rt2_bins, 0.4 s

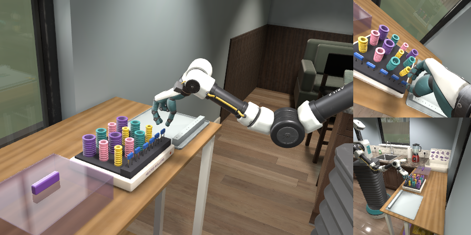R 620 -349 139, 2 -1 -100, 93 -37 2, 17, tips 15 31 124, 24 63 126, 6 62 125, -10 40 66, -21 40 59. Base. Camera 492 659 601, 8 -91 -40, -99 -11 7

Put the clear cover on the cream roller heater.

0 127 128 129 128 128 128 211 128 128 128 128 128 128 128 128 128 128 128 128 128 128 128 130 128 129
